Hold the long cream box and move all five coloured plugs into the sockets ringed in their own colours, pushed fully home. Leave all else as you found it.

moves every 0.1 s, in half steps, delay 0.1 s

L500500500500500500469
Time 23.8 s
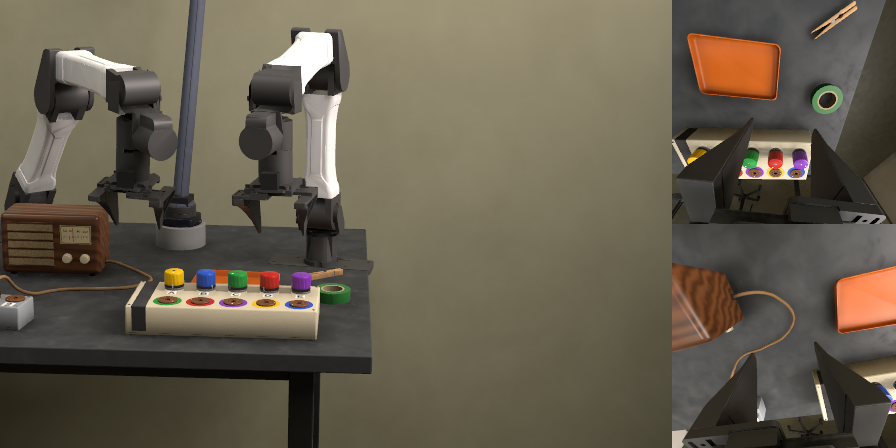C515 R421628730501600501599500486075 L481627716499600501599501484075

R501500491 L493500494498502501500
R502502478501500497460 L480502484497506503500
R509494455495506489460 L467502473495512504500
R518486430487512479460 L450500462494520507500
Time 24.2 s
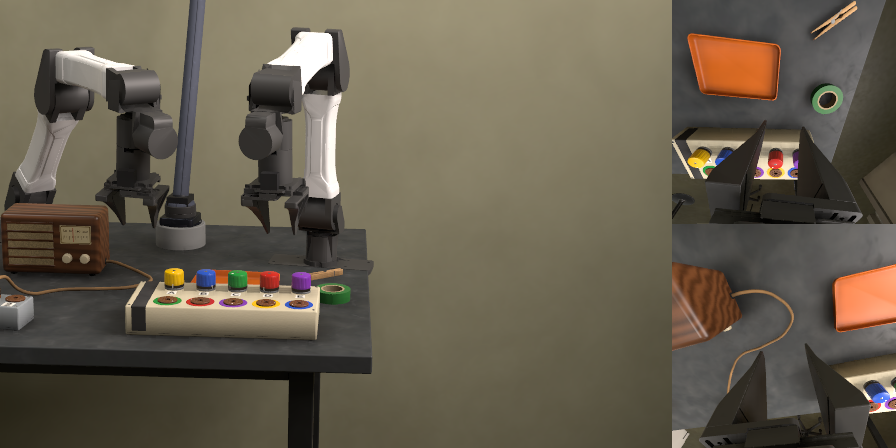C515 R422627728502600500599498485041 L480627716499600501599501483044

R526478407479522465465 L434500452492526508500
R538468384467528451500 L423500445490534508500
R549464369458534440500 L417502441490538508500
R551456362450538432500 L414502438490540508500
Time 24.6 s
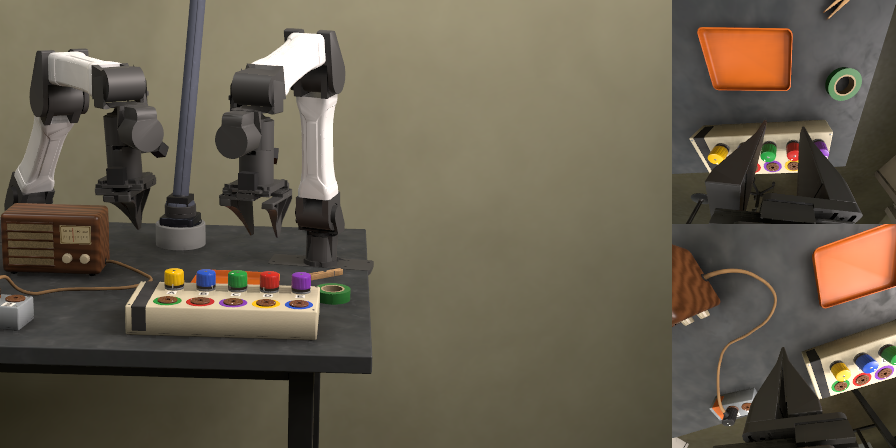C515 R423626717514599490596485477000 L472626710497600499596502472044

R549450363446538427500 L413506437490540508500
R551444357441540425500 L411510437491540510500
R546446362440540423500 L411516437491542510500
R543450369438540424500 L412520439491542510500
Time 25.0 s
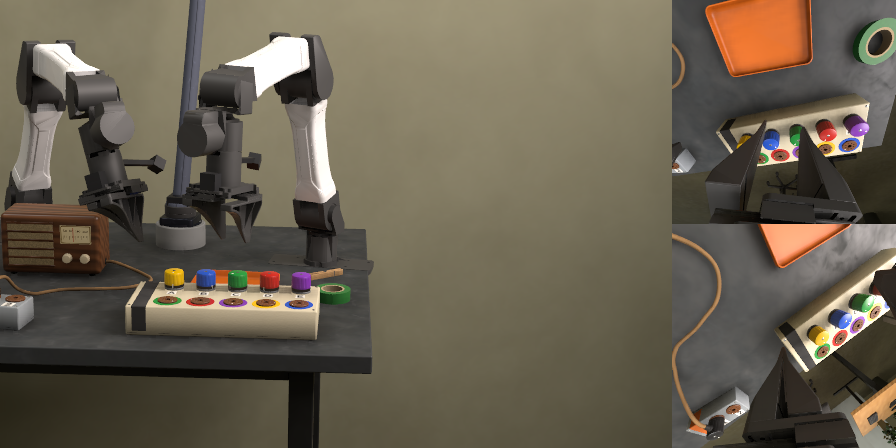C515 R426625701534588467583455467000 L460627702494600496589503455044

R534458399441540427500 L412524439490542508500
R526464433446538432500 L408524436490542508500
R520470464453534439500 L411524442492540508500
R513476484463528448500 L416526448492536508500
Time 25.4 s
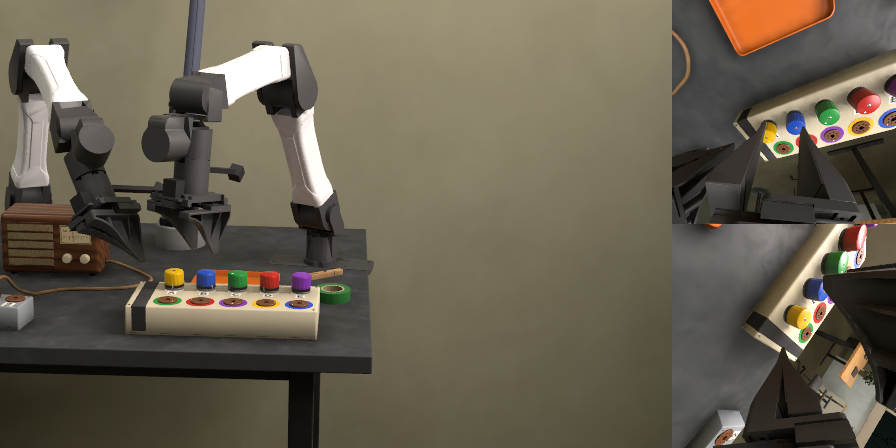C515 R428629691546569445562430464000 L448629694490599493579504439044

R508476488470522460500 L431526464494530507500
R507470486 L449522476496522506500
R506464484480512478500 L464516482497516503500
L475508487
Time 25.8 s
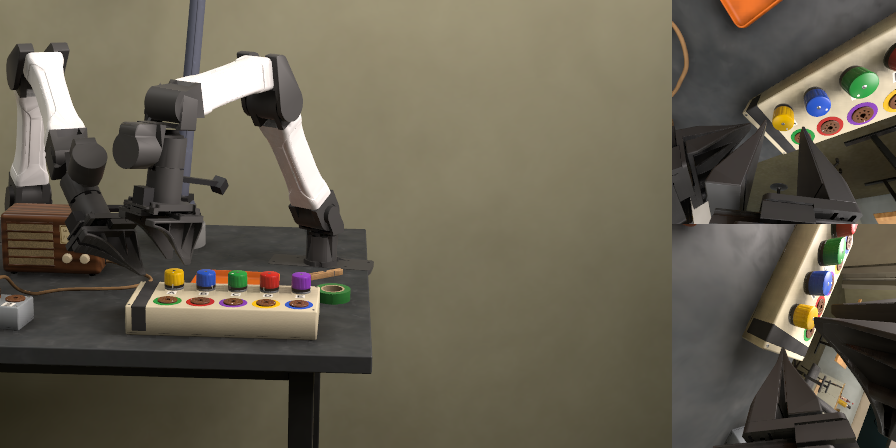C515 R428634692550558436548420465000 L439632689487599492571504430044

R504460490
L486506493499506503500
hold
hold
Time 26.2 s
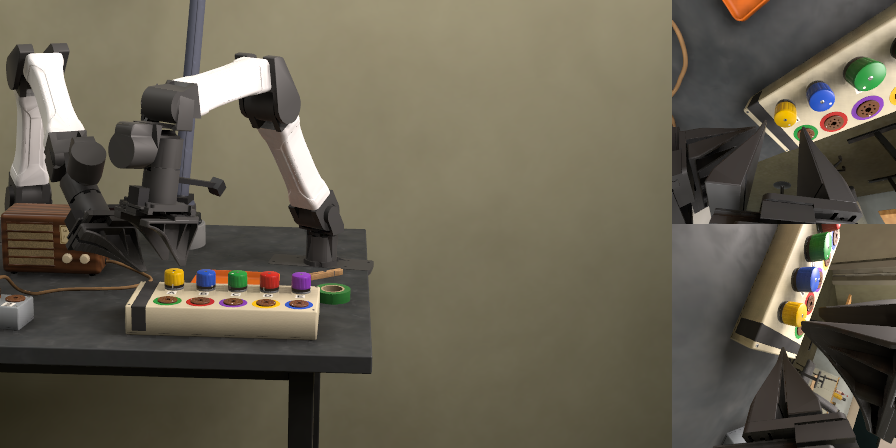C515 R429631690551553432544416467000 L438632688486599491570503428044

R501484502
R508500503498500496500 L497512493499500503500
R517518504501498497500 L502518490498498501500
R527526502500496496500 L505528491
R532532500500494494500 L507540495500498500500
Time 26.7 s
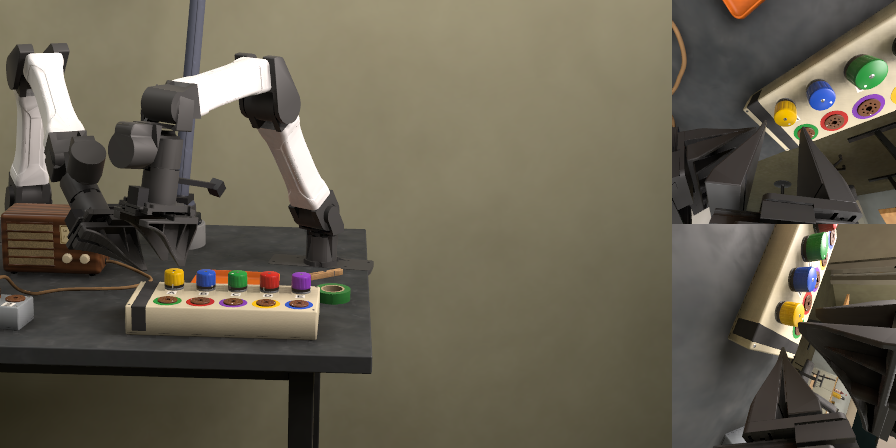C515 R429631690551552432543416468000 L438633687486599490570503429044

R530540500 L508544499
R522540502 L506542498500498500500
R516532502 L506534498
R512528504500498496500 L506524498498498501500
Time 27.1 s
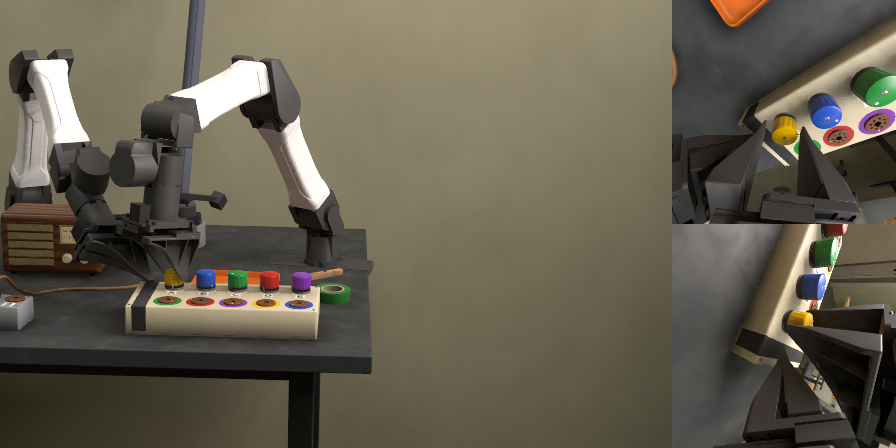C515 R432636690553552432543415469000 L440640689488599493570504429044

R509530507503498497500
R506534510 L502506495499498503476
R497542514508498503500
R492546516511498506500 L501498493
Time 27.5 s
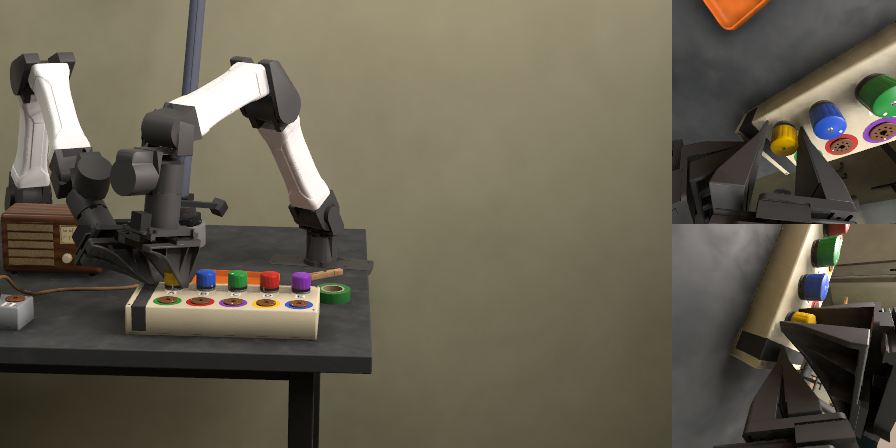C515 R433637689553550432542414469000 L440642689489599493570503429031

R489546515512500508500
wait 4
R479574528520500516500 L499488498501500502500
R469602539529500523500 L499478498503500503500
R457632553536500530500 L498460496496502512500
R446658564545500535500 L497444493489502520500
R446662568546500537500 L493440494480500519500
L491440495474500511500
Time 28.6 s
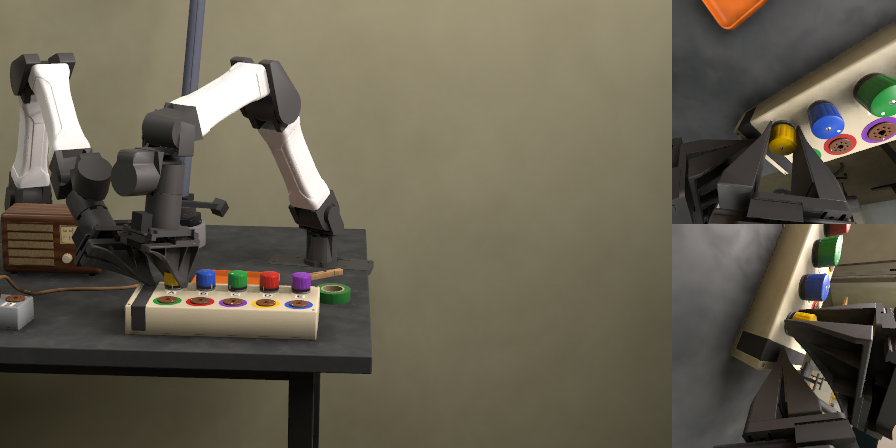C515 R432638689553551432542415469000 L440642689487599494570505429031

R448660567546500537500 L490446496480500498500
L490450496489498489500
L495452493501498493500
L496452491508500503500
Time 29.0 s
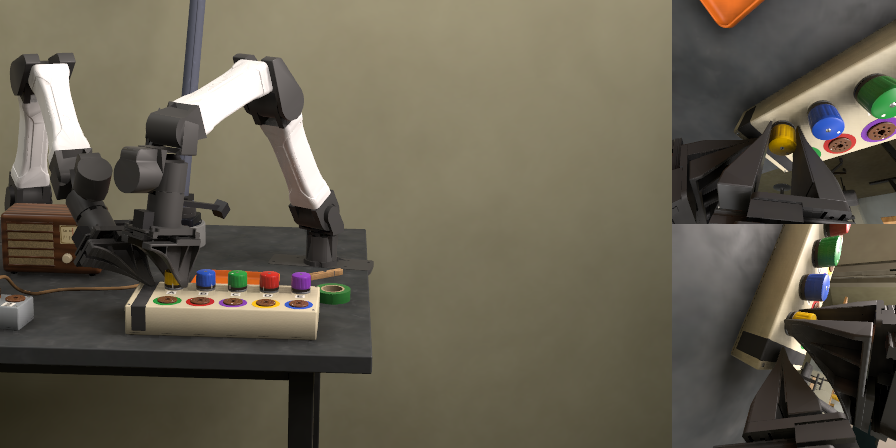C515 R432638689553551432542415469000 L440642689487599490570502428031

L497448493501500517500
L497444493489500526500
L493442494477500523500
L490442498470500512500
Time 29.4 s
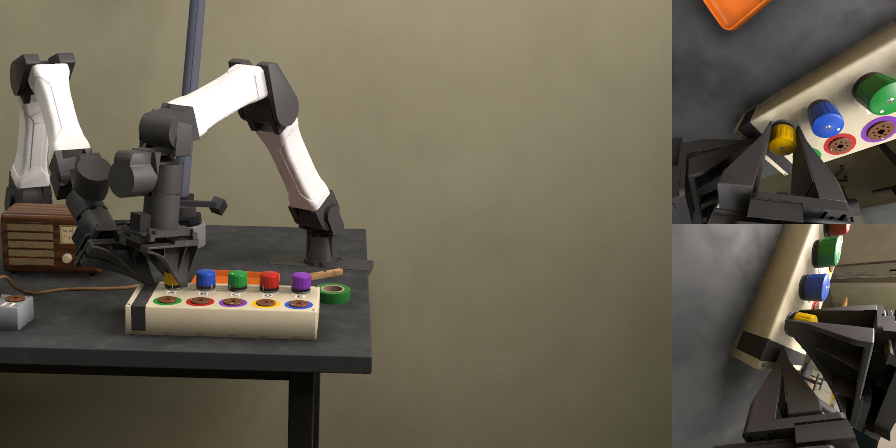C515 R432638689553551432542415469000 L440642689489599495570505429031

L490446498478500498500
L491450495489498489500
L493452494502498495500
L496452491510500504500
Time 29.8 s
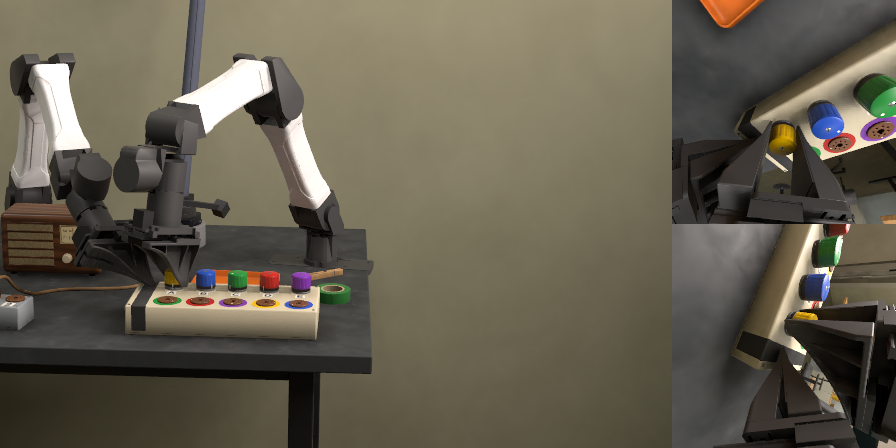C515 R432638689553551432542415469000 L440642689488599490570501428031

L499448492502500516500
L497444493489502526500
L494442496477500523500
L492442497470500512500
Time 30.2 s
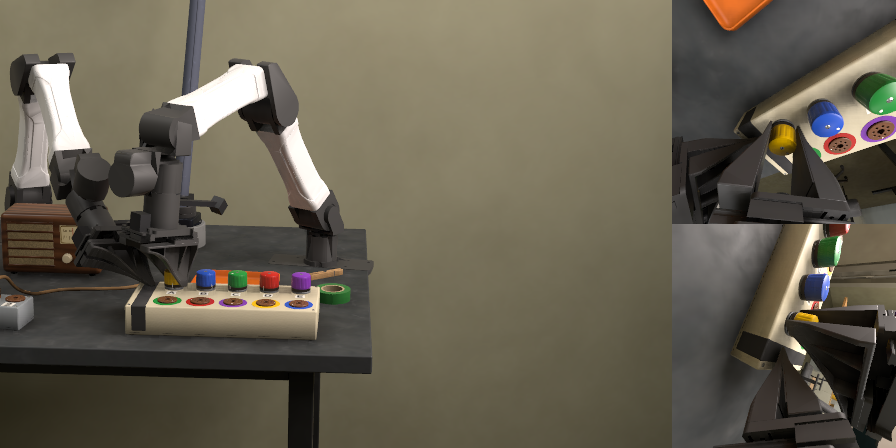C515 R432638689553551432542415469000 L440641689489599496570505429031

L490446498478500498500
L491450495489498489500
L495450493501498493500
L498450490510500504500
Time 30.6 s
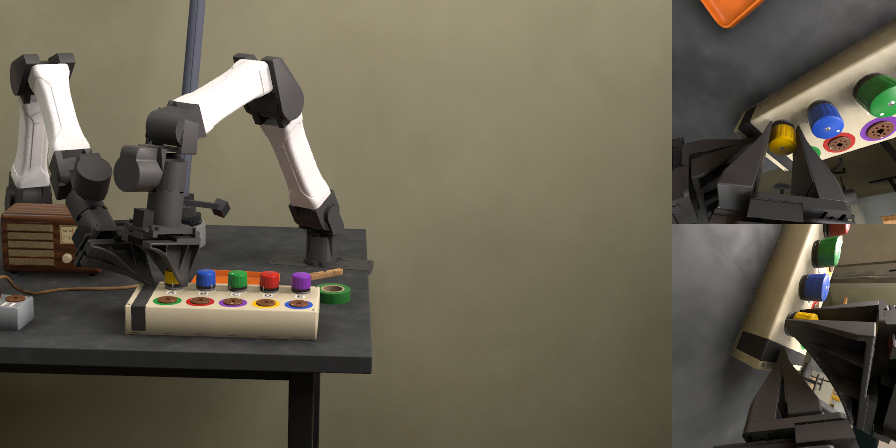C515 R432638689553551432542415469000 L440641689487599490570502428031

L501448491502500516500
L499444492489500526500
L493442494477500523500
L492442497469500513500
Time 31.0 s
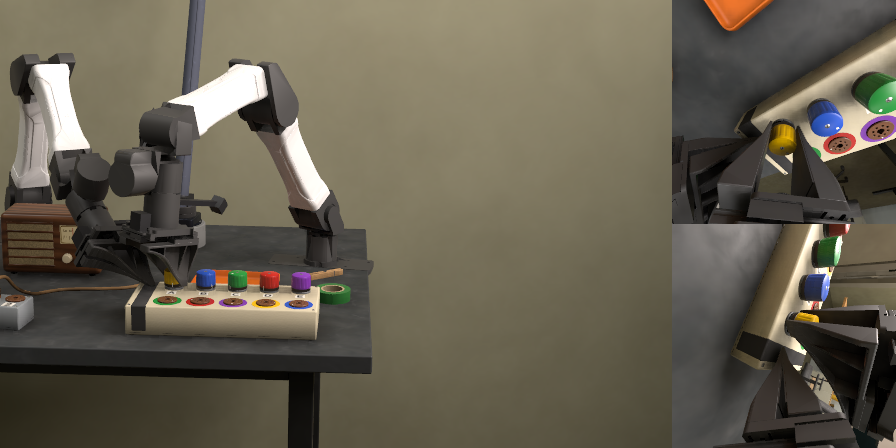C515 R432638689553551432542415469000 L440641689488599496570505429031

L490446496476500499500
L492450492489498489500
L494450492501498493500
L498452490510500502500
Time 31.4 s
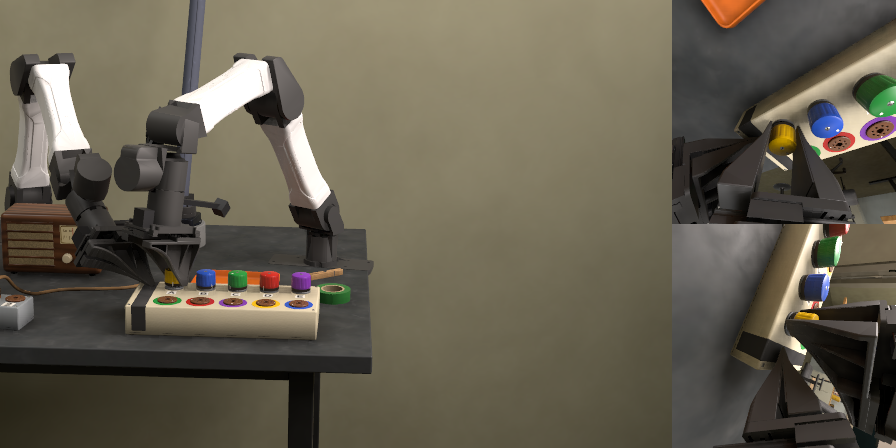C515 R432638689553551432542415469000 L440641689487599490570502428031

L498452490508500508500
L497452493503500512500
hold
hold
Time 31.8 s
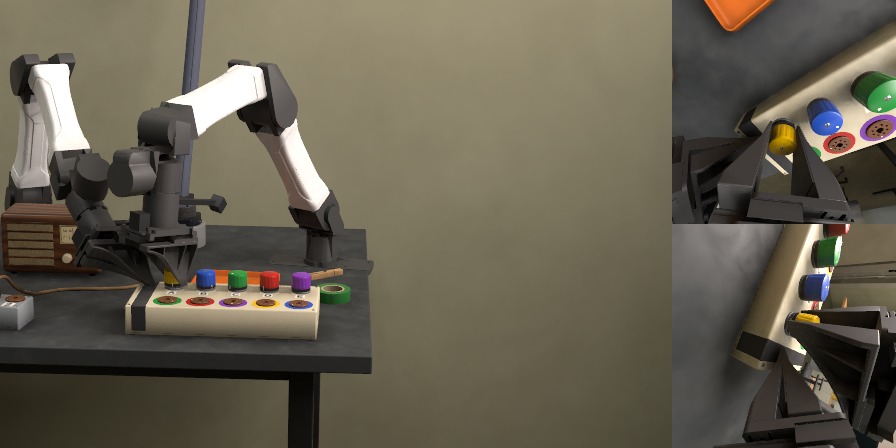C515 R432638689553551432542415469000 L440641689490599497570505429031

L494450492488500518500
L496444491480502524500
L495442493472500520500
L494440496466500512500
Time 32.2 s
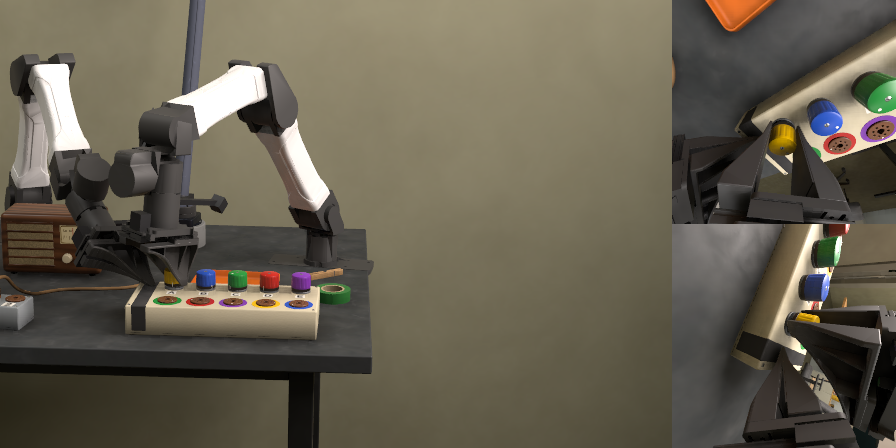C515 R432638689553551432542415469000 L440641689488599497570506429031

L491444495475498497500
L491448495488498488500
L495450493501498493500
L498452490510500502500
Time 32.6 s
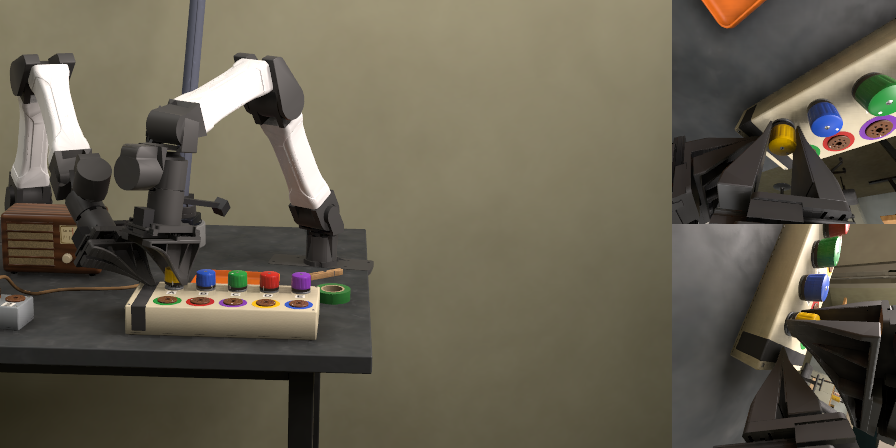C515 R432638689553551432542415469000 L440641689487599490570502428031

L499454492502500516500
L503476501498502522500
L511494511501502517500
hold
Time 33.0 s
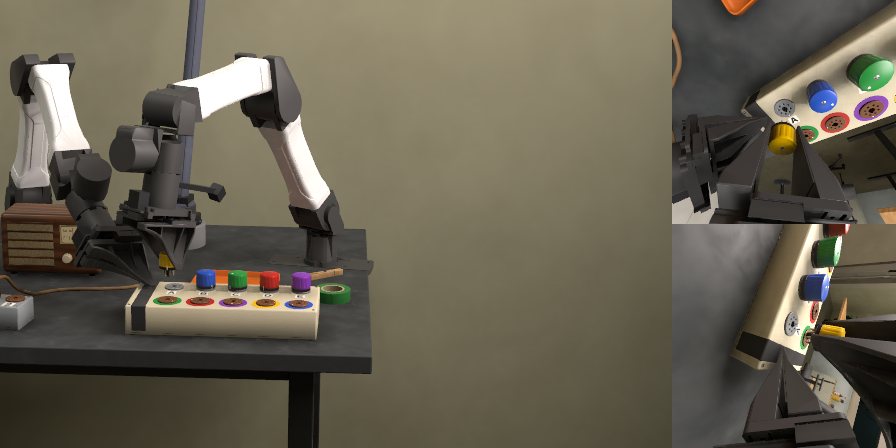C515 R432638689553551432542415469000 L439635687485598490570504429032

L493478494491504515500
hold
hold
L500482500499500503500
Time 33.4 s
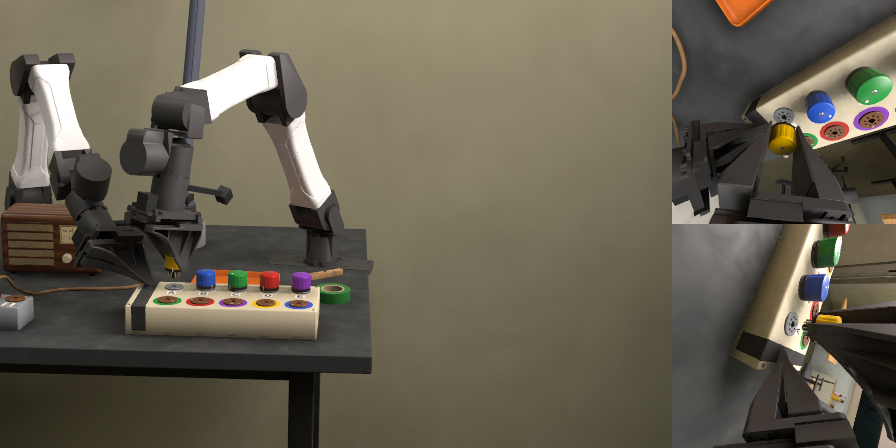C515 R432638689553551432542415469000 L440635688481598491570507429031

L506480504504498498500
L509478505505496496500
L510476502504492494500
L516482496504482494500
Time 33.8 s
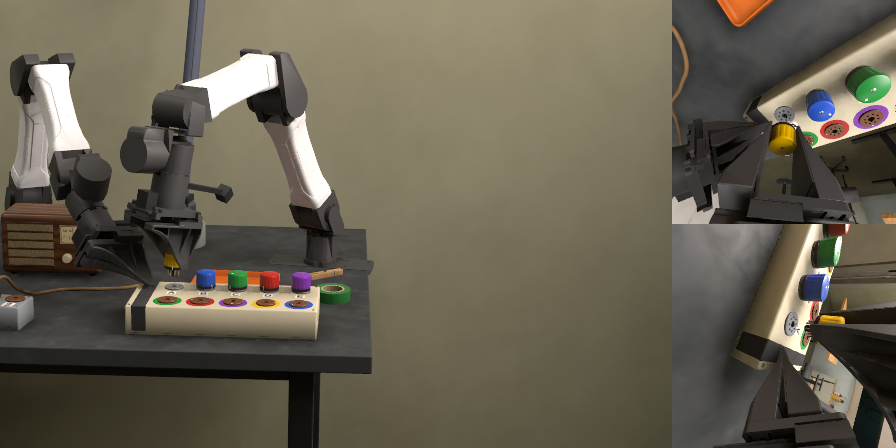C515 R432638689553551432542415469000 L440634689481598491570507429031

L524488490506470493500
L535496485506454493500
L545500479505440491500
L556506474507426491500
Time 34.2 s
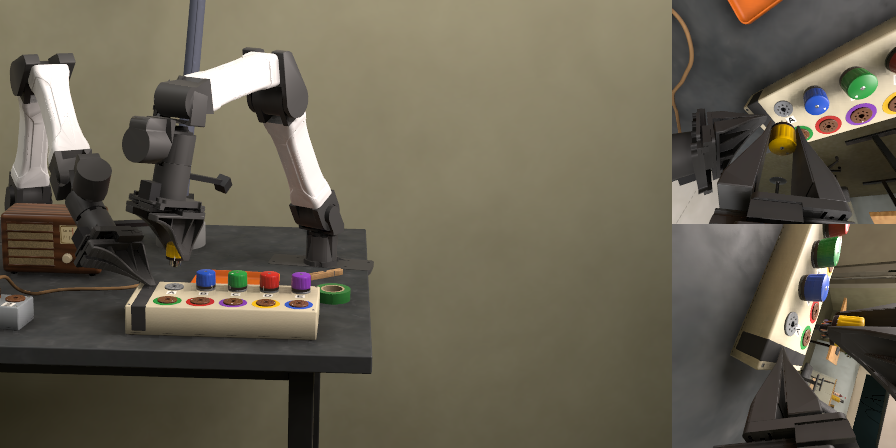C515 R432638689553551432542415469000 L442630688482598490575507435031

L560506473507418491500
L566506470507412491500
L569506467507408491500
L568506470507408491500
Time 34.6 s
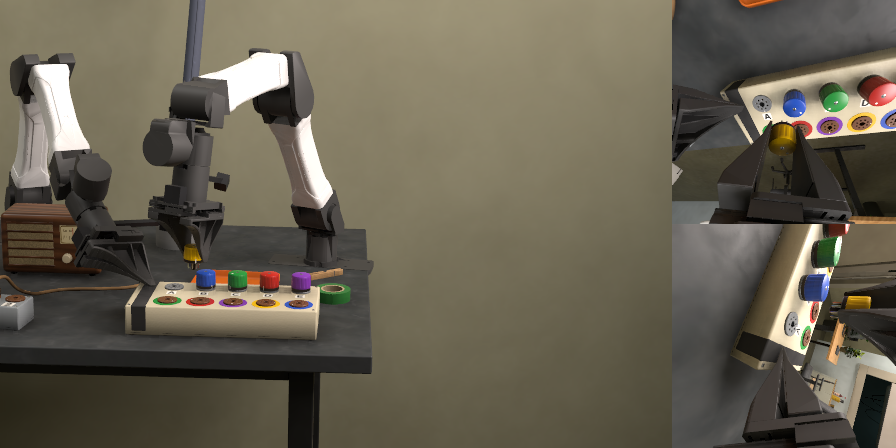C515 R432638689554551432542415469000 L450630684488599488593506463031

L566508470507408491500
L562508472507408491500
L562508472508408492500
L559508471508408492500
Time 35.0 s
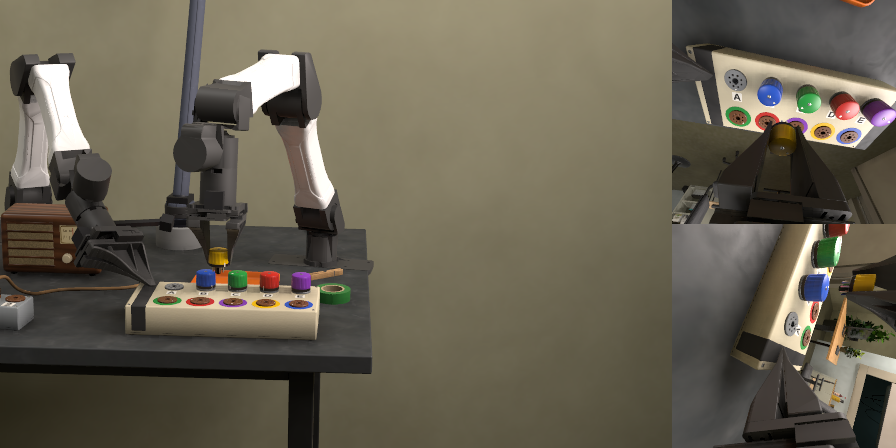C515 R432638689554551432542415469000 L459630680496599487600504503031

L560508468508410492500
L560510466508414492500
L559512465506418493500
L553522471506428493500
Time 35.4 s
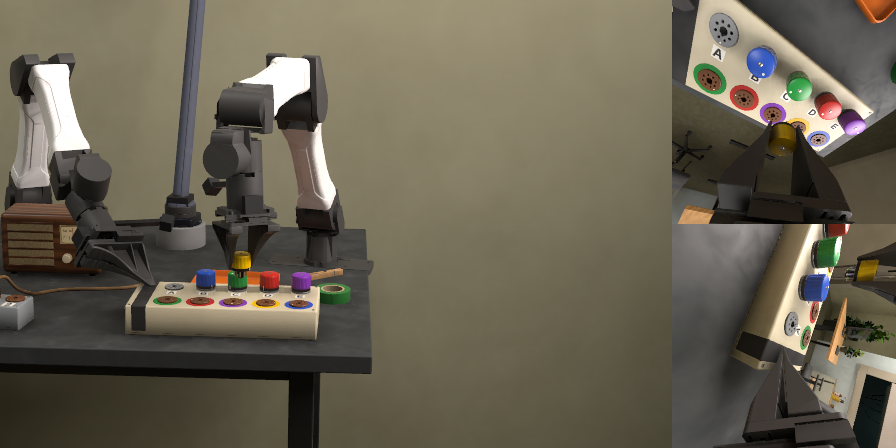C515 R432638689554551432542414469000 L468631675503599489591502542031

L545532479506440493500
L531536487506456493500
L522538491505470496500
L514542496505480496500
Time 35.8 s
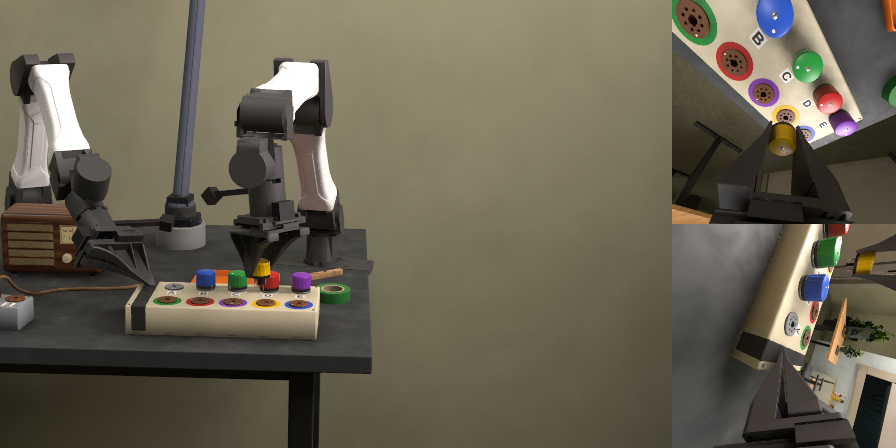C515 R432638689554551432542414469000 L475632671507599492575500567031

L511544500
L508540499
L507534497503494497500
hold
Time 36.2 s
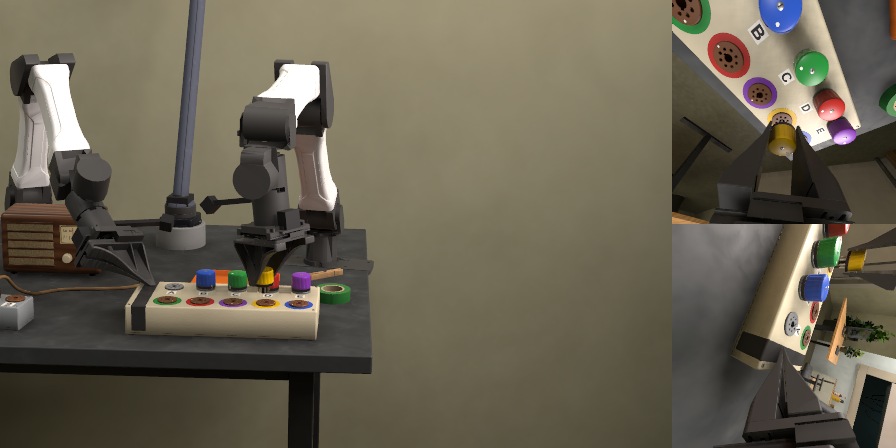C515 R432638689554551432542414469000 L476636672509599494570498571031

hold
hold
hold
L509514496500498500500
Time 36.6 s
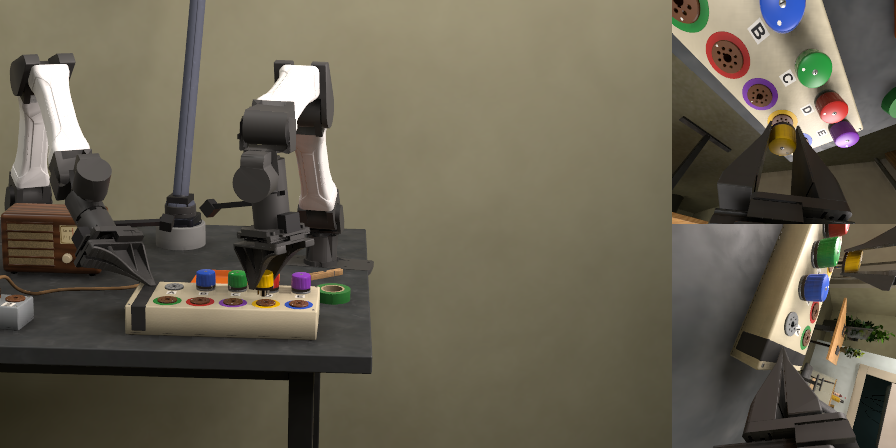C515 R432638689554551432542414469000 L475637672509599494570498571031

L510510494498500501500
L510512494
L511512491
L509514490
L506516493497502499500
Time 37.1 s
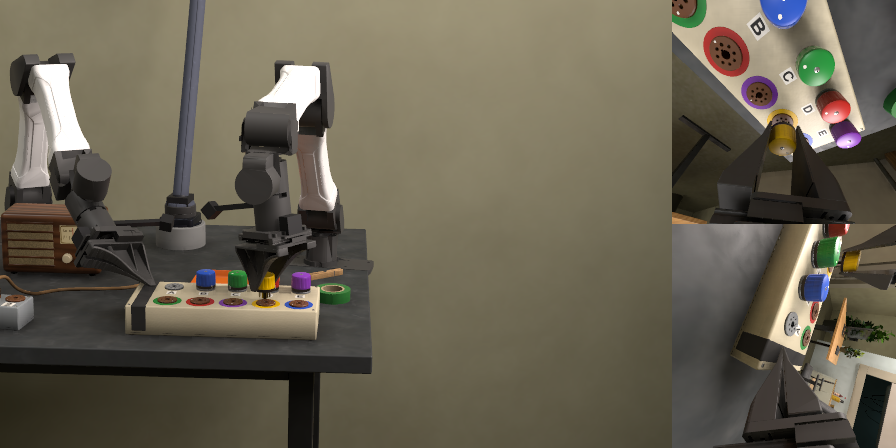C515 R432638689554551432542414469000 L476638671508599493570499572031

L505518496
L506520498
L506520500502500499500
L506522500504500498500
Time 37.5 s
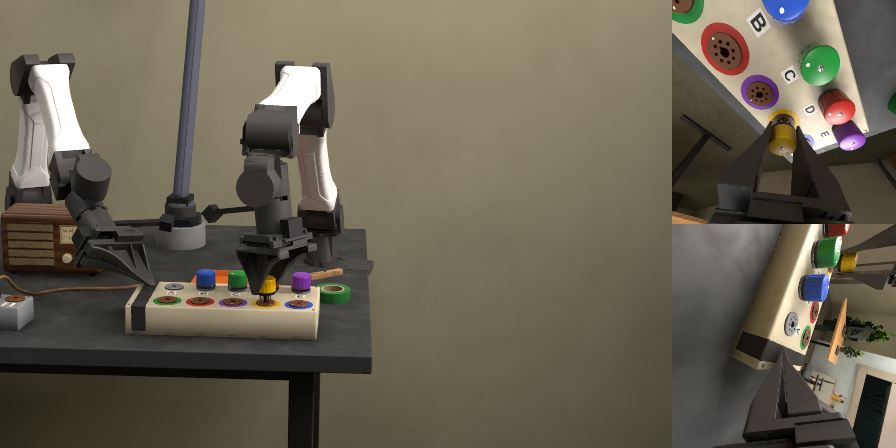C515 R432638689554551432542414469000 L476639671508599493570499572031

L510536502507500495500
L514550507510500494500
L514552507
hold
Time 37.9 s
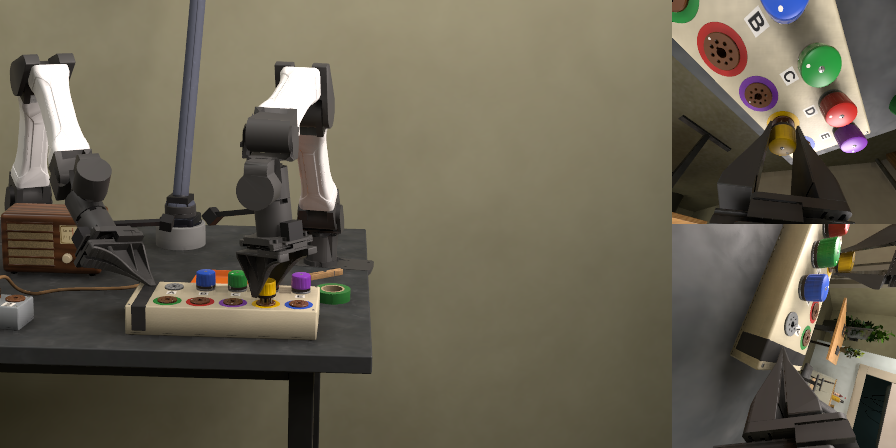C515 R432638689554551432542414469000 L477640671509599493570499571031

hold
L515572515517498493500
L519598525522498491500
L525622535530498488500
L530640546535498485500
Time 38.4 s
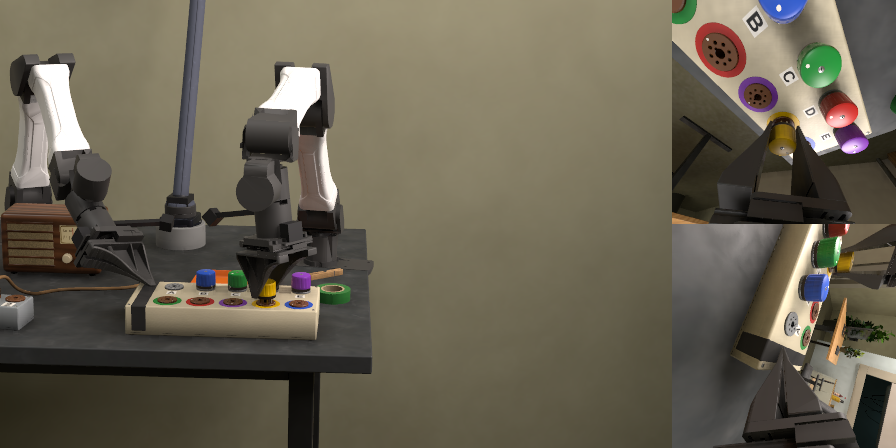C515 R432638689554551432542414469000 L477641671509599493570499571031

L536654556542498480500
L539668568547498478500
L541676572549498477500
L542680574551498477500
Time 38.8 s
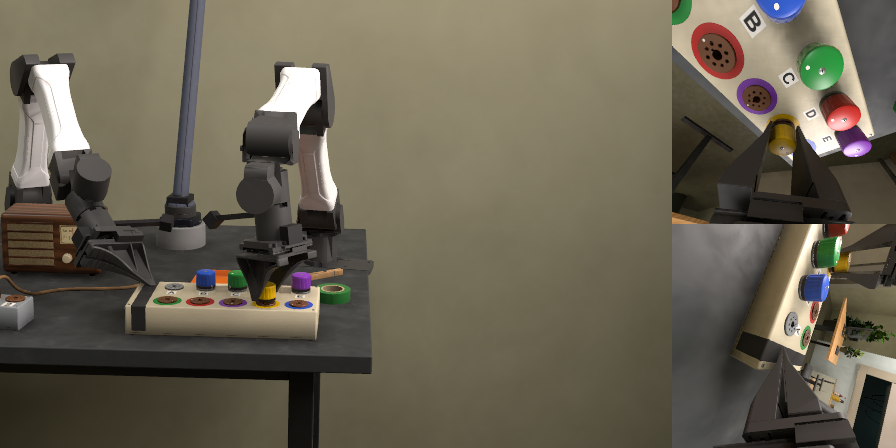C515 R432638689554551432542414469000 L477643671509599494571498571031

R500500500500500500500 L500500500500500500500
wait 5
L503512503504500498500
L501504502502500499500
L500502500500500500500
hold
hold
R498506501
R500502500500500500500
R500500500
R500498500
hold
hold
R496524506506500504500
R493548514512500508500
R484576524520500516500
R474604537529500523500
R462630550536500530500
R453654563545500535500
R450658566546500537500
hold
hold
L498490496497498503500
L495480493496496506500
L493478494494496507500
hold
L493478494
hold
L493478494494498507513
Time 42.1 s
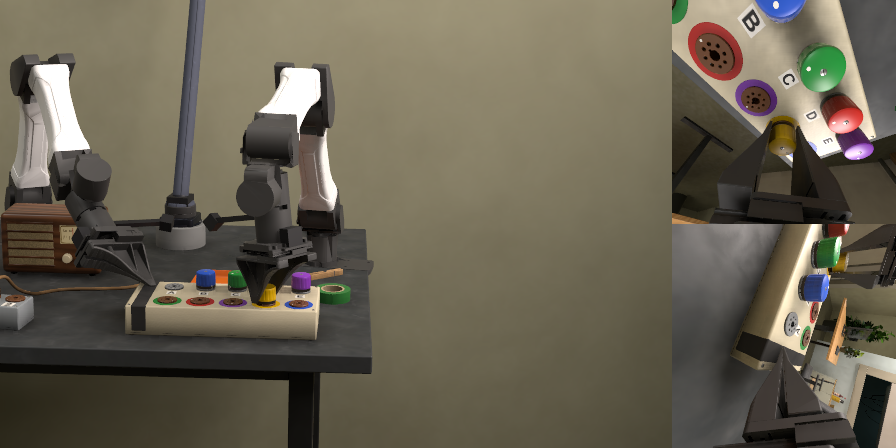C515 R432638689554550432541414469000 L476642671508599492571500571031

hold
L495478493
hold
L498478494494498502500
L502478499498498501500
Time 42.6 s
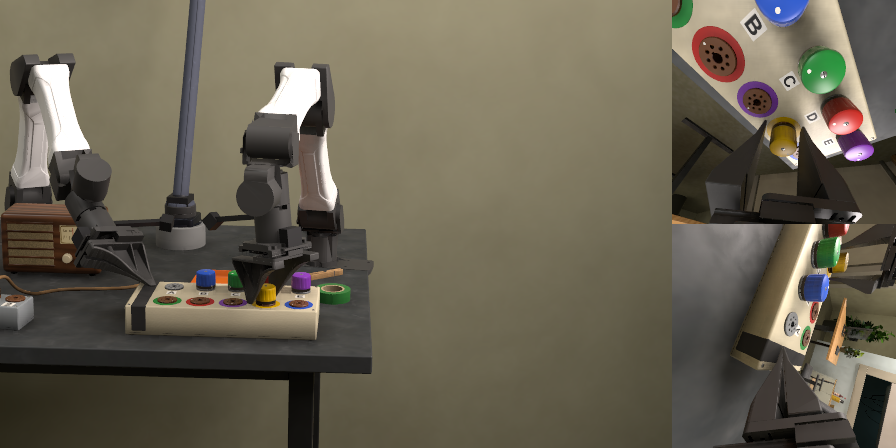C515 R432638689554550432541414469000 L476642671507599492571501571044

L502474504501500497500
L499456507
L494440507497502499500
L486438512497504499500
L474444522496508500500
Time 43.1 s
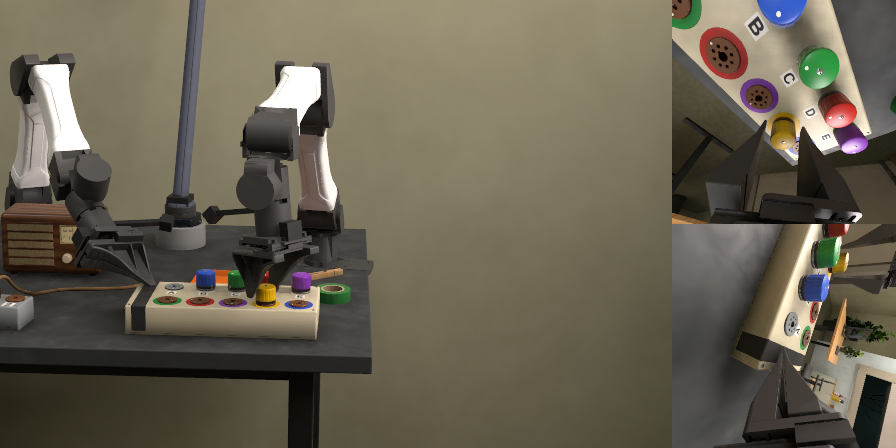C515 R432638689554550432541414469000 L475639671507599493571500570044

L452452531493516499500
L432460539489522500500
L420468546487526501500
L416480554489526500500
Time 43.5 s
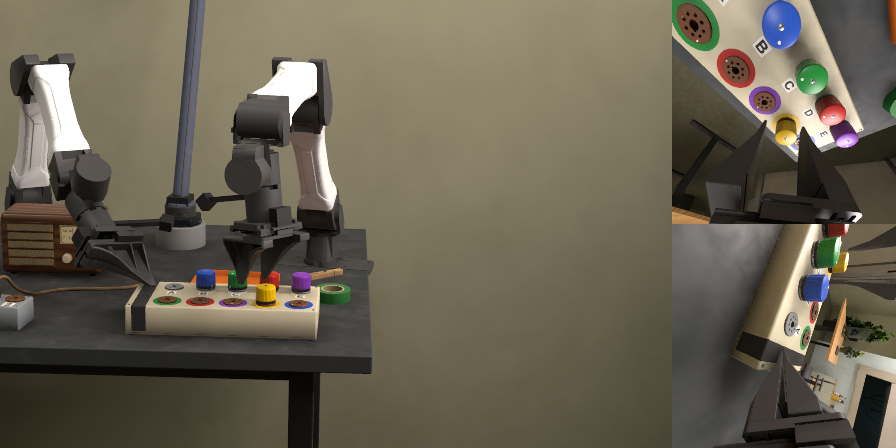C515 R432638689554550432541414469000 L470634674506599491575501566044

L418490554489524500500
L422494552491524499500
L435496542491518499500
L452494531491514499500
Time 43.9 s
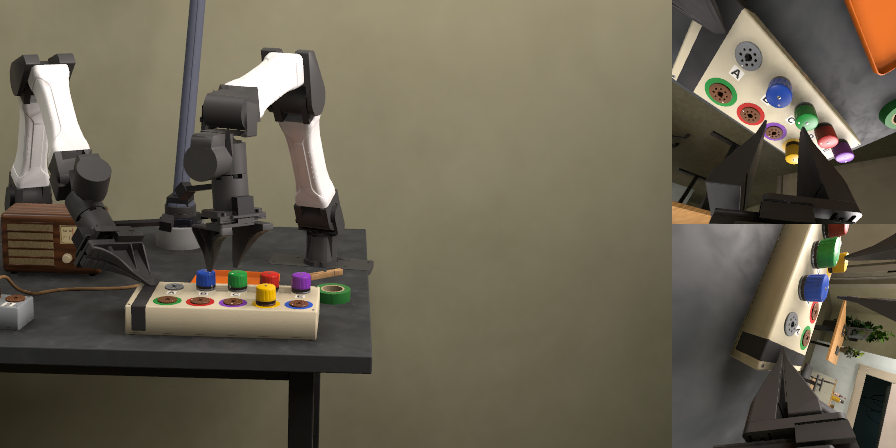C515 R432638689554550433541414469000 L457633683505599489584502554044

L474492515
hold
L497488497
hold
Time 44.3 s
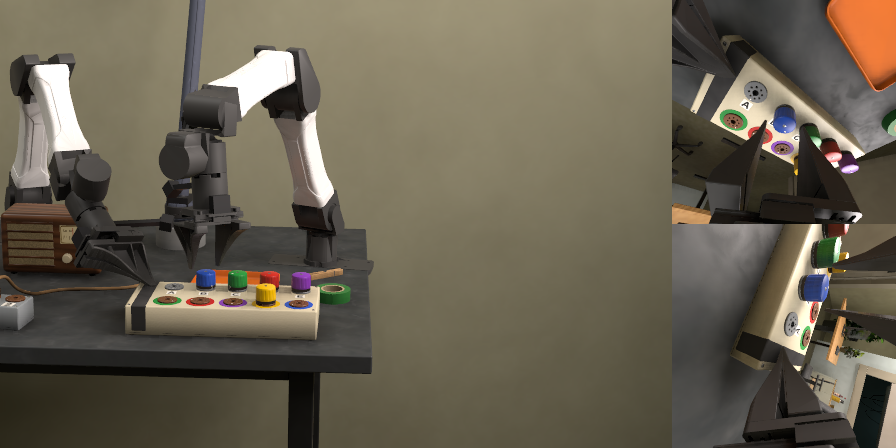C515 R432638689554550433541414469000 L451634688504599488588502548044

L502488495
L502500490494496502500
L505510485
L505520485
L505528487
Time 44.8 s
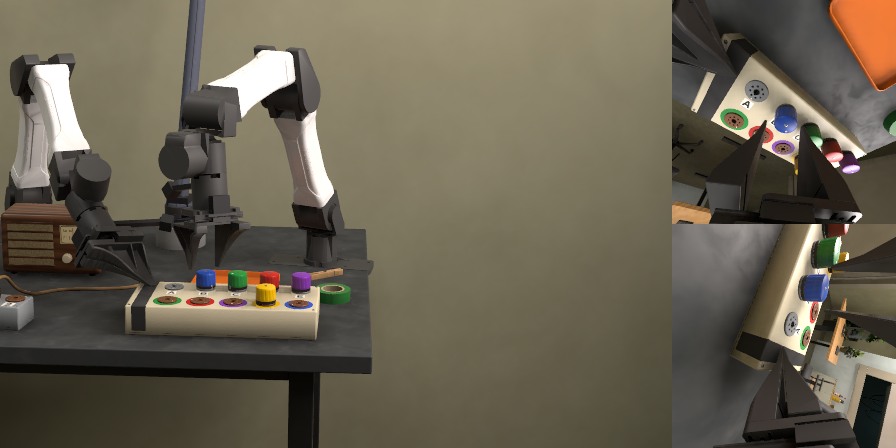C515 R432638689554550433541414469000 L451634687504599487588502548044

L507532491
L507534495498498501500
L506528498
L506522498498498501500
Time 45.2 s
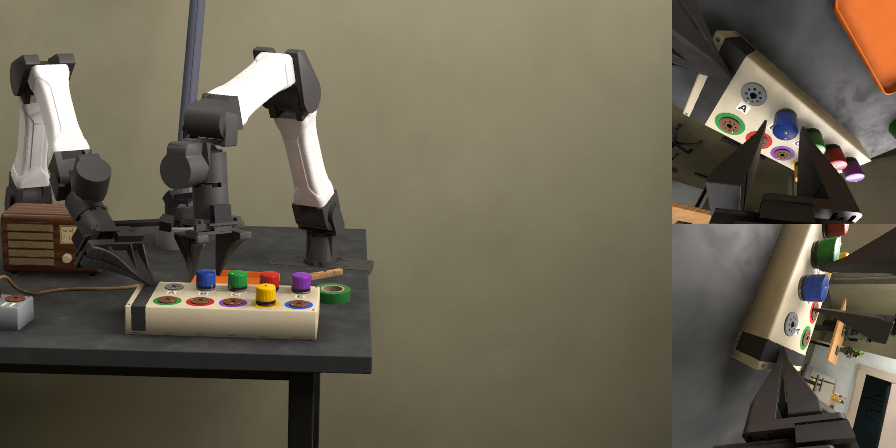C515 R432638689554550433541414469000 L452639687504599488587502549044

L506514498
hold
hold
hold
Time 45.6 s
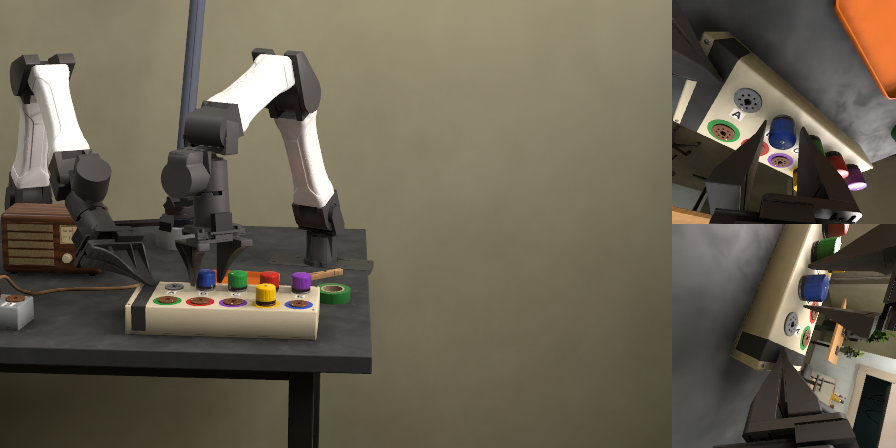C515 R432638689554550433541414469000 L452641687504599488587502549044

hold
L505500496498498501476
hold
hold
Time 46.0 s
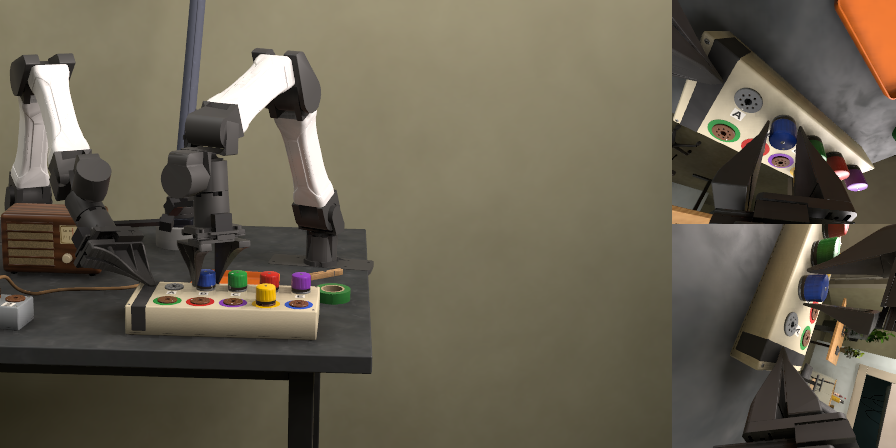C515 R432638689554550433541414469000 L452641687504599488587502549031

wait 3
L497480493489500505500
L490460491482500510500
L488450486482502518500
L486444482488502522500
L486448482498502516500
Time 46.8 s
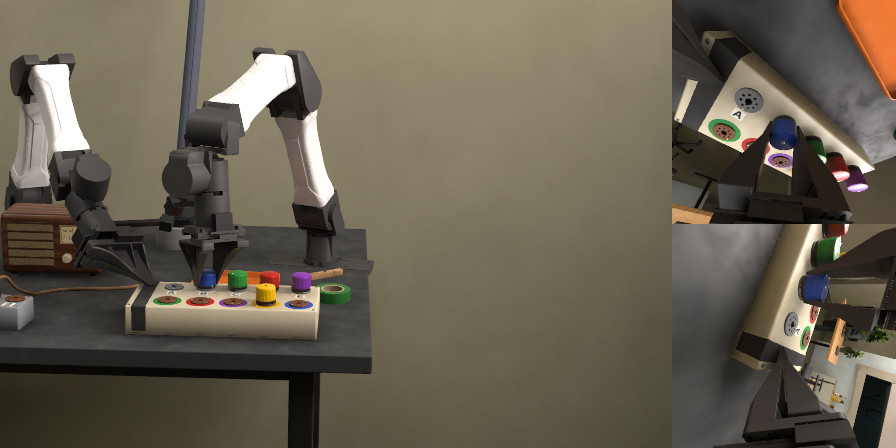C515 R432638689554550433541414469000 L452641687503599486587504549031

L485456485502502506500
L481454486495500498500
L479448487482500494500
L484442487469498504500
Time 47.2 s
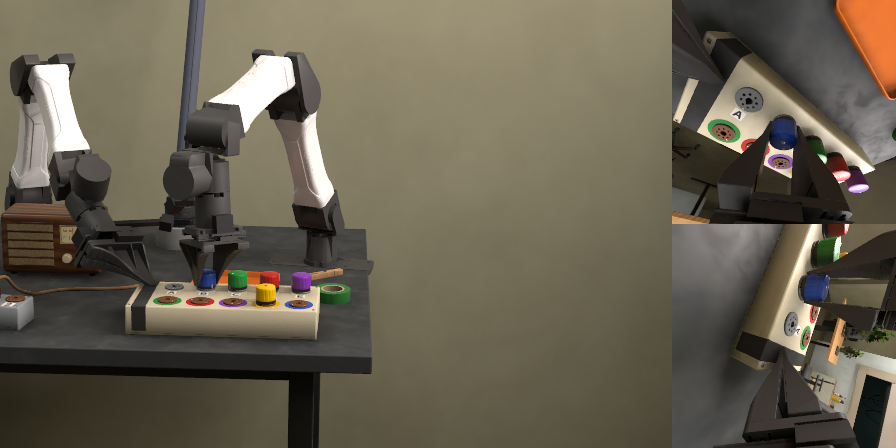C515 R432638689554550433541414469000 L452641687503600491587502549031

L486436486464498517500
L489436485472500527500
L490440482488502529500
L487446484501502519500
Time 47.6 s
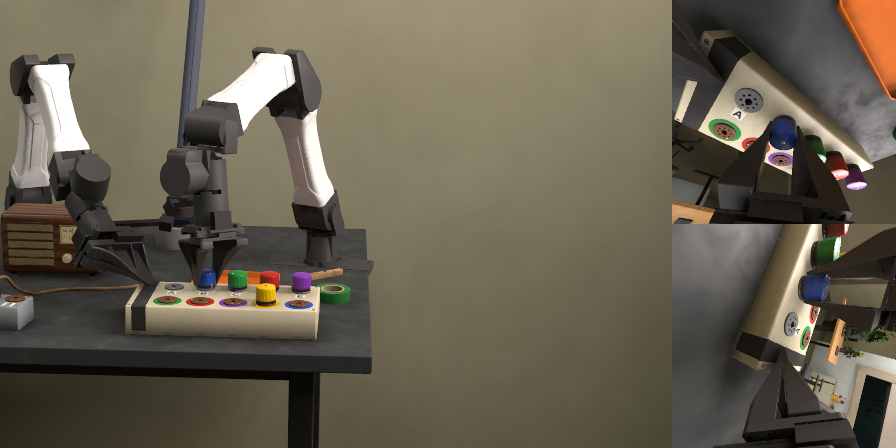C515 R432638689554550433541414469000 L452641688504599484587504549031

L484452487507502506500
L479450487498500496500
L478446488482500494500
L481440486469498504500
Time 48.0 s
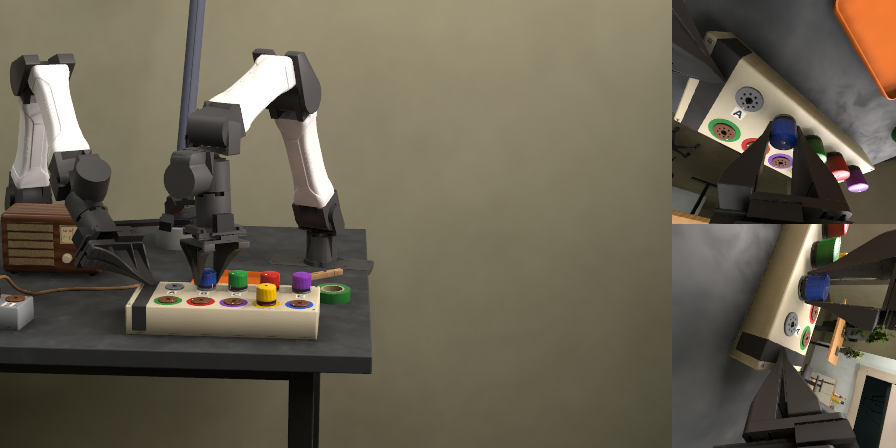C515 R433638689554550433541414469000 L451641688503600490587502549031

L483436485464500517500
L487438484472500527500
L489442483486502530500
L489448483501502519500
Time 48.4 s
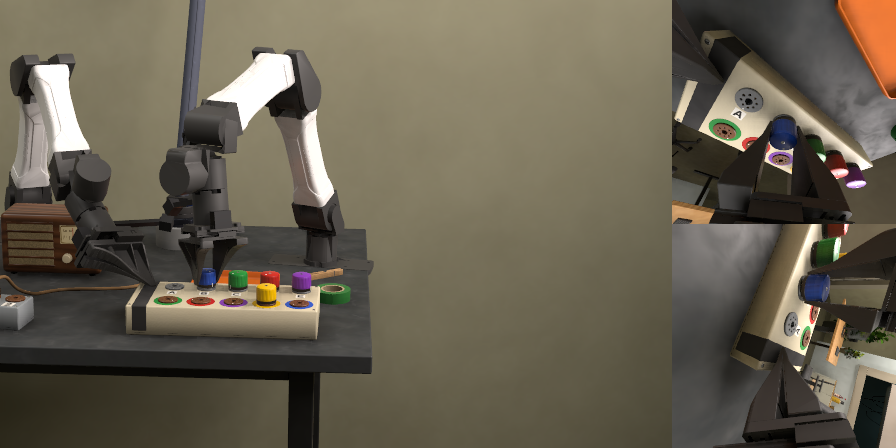C515 R433638689555550433541414469000 L452641688505599484587504549031

L483454485508502508500
L479454487499500498500
L479450487483500496500
L484444487469500504500
